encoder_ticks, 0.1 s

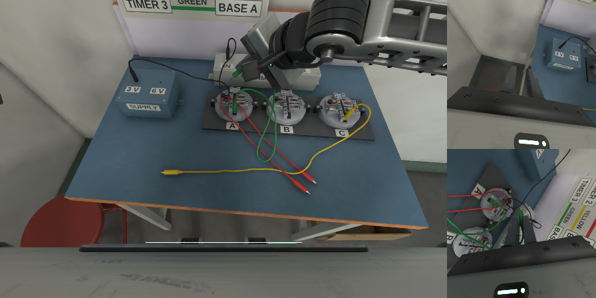R joints 80 44 -85 121 -128 59 -58, 470 -45 167, 54 44 -72, 38 64 67, 10. L joints -20 40 51 138 -119 87 1, 352 420 199, 75 0 -67, -4 -100 -4, 22. Torso joints 395. Base. Head 0 60. Camera 106 0 451, 50 0 -87, 0 -100 0
2957,2543,1078,3429,596,2716,1385,10,1820,2504,2633,3622,695,3039,2064,22,395,0,0,2048,2048,2734

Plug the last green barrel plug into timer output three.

3035,2594,1018,3382,634,2715,1152,0,1819,2504,2633,3622,694,3039,2064,22,395,0,0,2048,2047,2732
